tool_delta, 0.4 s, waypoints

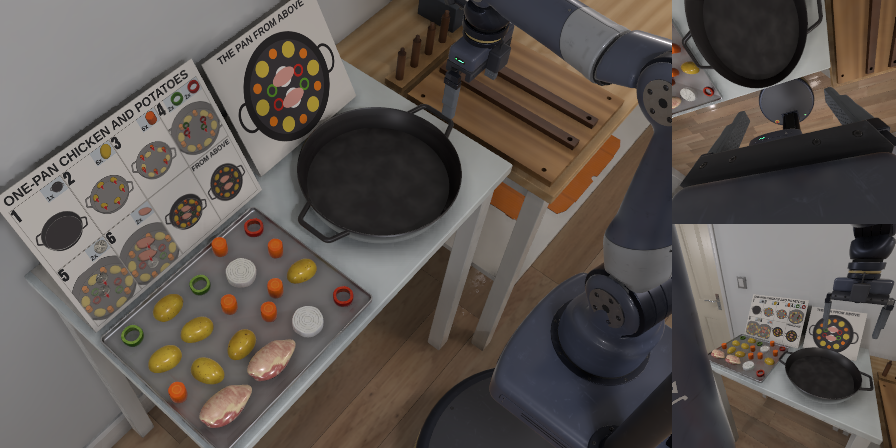R 234 906 881, 0 100 0, 67 0 75, 110. Base. Camera 2072, 1 83 56, 100 -1 0

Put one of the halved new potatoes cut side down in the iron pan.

B572582503
